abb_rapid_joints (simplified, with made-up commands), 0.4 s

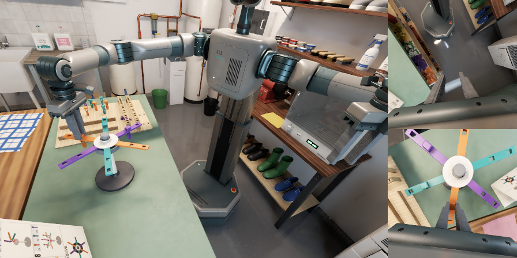R joints 86 22 -80 56 82 -94 87, 783 -209 1116, 0 1 -100, 81 59 1, 17. L joints 104 93 -77 119 -77 115 -106, 361 553 1273, -1 0 -100, -70 71 1, 44. Torso joints 862. Base. Camera 912 448 1595, -63 -49 -60, -67 74 10
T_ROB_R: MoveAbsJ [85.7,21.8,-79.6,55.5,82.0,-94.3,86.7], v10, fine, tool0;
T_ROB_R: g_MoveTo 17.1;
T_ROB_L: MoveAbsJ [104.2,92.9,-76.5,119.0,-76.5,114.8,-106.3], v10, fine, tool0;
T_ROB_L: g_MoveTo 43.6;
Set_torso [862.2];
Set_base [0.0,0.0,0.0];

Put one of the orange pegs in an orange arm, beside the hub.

T_ROB_R: MoveAbsJ [85.6,21.9,-79.6,55.7,81.9,-94.2,86.8], v10, fine, tool0;
T_ROB_R: g_MoveTo 32.1;
